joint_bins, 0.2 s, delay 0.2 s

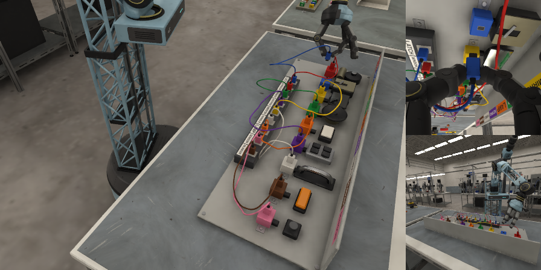R joints 6 50 24 82 -50 68 48, 824 -6 168, -2 -47 -88, 99 -15 7, 12, tips 0 -19 175, 30 94 176, 0 16 177, -30 94 176. Torso joints 633. Base. Camera 528 -1200 773, -13 71 -69, 98 18 0

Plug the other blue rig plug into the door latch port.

126 136 125 123 128 128 129 0 128 128 128 128 128 128 128 129 130 128 128 128 128 128 128 128
